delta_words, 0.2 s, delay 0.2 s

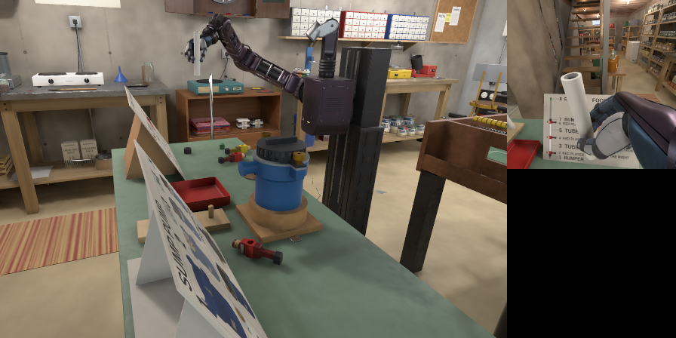R -204 75 1242, 10 74 -67, -99 0 -15, 15, tips 13 24 105, 21 50 106, 5 52 105, -9 35 47, -18 35 43. Base. Camera 1245, 1 37 93, 100 -3 0

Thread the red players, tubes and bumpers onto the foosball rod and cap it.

R right 1 close 14t502513497i498493498m500495498r500500500l500500500 B482431366
